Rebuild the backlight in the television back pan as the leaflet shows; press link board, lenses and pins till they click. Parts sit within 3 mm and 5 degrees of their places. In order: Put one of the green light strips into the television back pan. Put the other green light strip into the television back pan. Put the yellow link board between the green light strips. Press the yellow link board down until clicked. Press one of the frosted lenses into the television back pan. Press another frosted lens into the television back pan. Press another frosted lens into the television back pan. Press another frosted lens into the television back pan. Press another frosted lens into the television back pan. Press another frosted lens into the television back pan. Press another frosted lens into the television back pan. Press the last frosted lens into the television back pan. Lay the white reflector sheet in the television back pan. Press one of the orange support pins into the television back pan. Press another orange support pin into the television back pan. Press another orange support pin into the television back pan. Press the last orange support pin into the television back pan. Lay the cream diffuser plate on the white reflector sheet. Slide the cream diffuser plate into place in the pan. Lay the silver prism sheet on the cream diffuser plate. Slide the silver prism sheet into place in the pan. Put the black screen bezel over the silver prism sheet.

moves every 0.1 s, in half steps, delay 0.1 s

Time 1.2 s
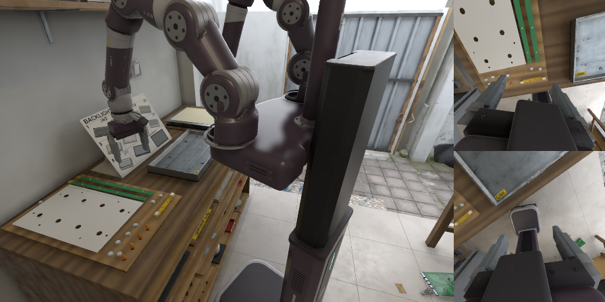C530 R497593481499600500568500573094e520471468 L414602432500600500568500573094e447486409

B500501418
B500501416
B501501414
B500501413
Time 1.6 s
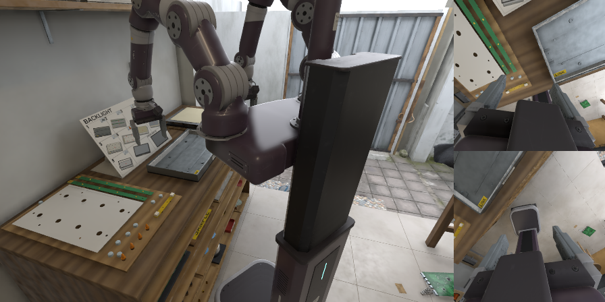C530 R516593489499600500583500555094e535470472 L424602461500600500584500555094e450486431

B500501414
B500501416
B501501418
B501501420
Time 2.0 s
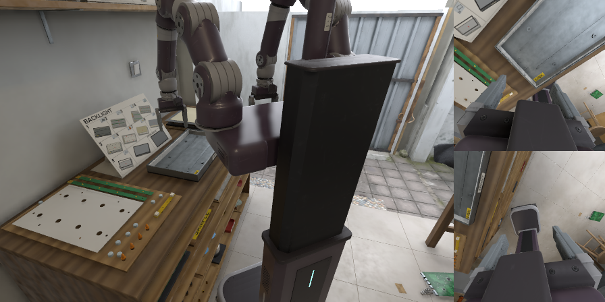C530 R537593493499600500594500533094e552471471 L441602488500600500595500533094e459486453

B500501425
B500501430
B500501436
B500501442
